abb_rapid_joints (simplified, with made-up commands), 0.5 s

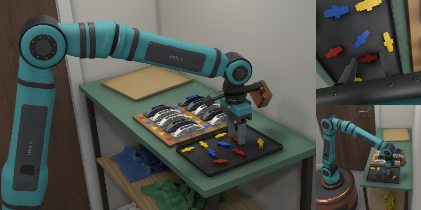R joints 12 11 101 0 68 -9, 728 -145 27, 0 0 -100, 6 100 0, 53. Camera -30 -1305 761, 36 84 -40, 90 -43 -9
MoveAbsJ [12.3,10.5,101.4,0.1,67.7,-8.9], v10, fine, tool0;
g_MoveTo 52.8;

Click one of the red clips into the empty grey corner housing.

MoveAbsJ [12.4,10.6,101.4,0.2,67.7,-8.9], v10, fine, tool0;
g_MoveTo 32.8;
